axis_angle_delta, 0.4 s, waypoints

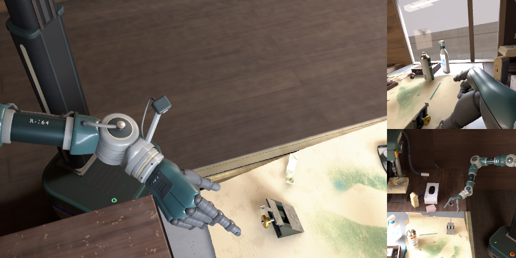R 616 -337 132, 73 34 -60, 61 -71 35, 72, tips 15 -12 123, 15 106 124, 6 43 74, -10 40 66, -21 39 60. Camera 723 -685 810, -27 55 -79, 89 45 1

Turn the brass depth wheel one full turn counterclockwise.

done
